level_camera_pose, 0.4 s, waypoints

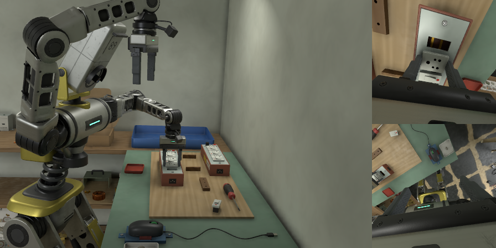R -115 98 1026, 0 100 0, -22 0 -98, 110. L -39 510 1494, 0 100 0, -99 0 -11, 53. Base. Camera 1390, 1 22 98, 100 -5 0
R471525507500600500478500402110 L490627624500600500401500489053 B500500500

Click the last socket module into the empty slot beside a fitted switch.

R471525506 L490633624500600500400500490043
